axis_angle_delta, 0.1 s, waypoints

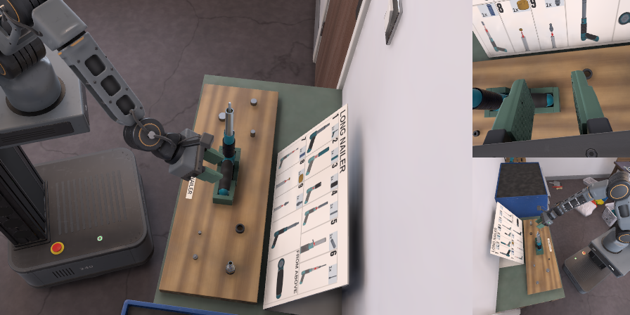R 470 -397 219, 74 -24 -63, -31 -95 0, 40. Camera 356 -950 1132, 16 52 -84, 97 -26 2

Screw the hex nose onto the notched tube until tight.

position: -0.7 -8.5 -5.3; rotation: -0.09 -0.19 -0.98 6.0
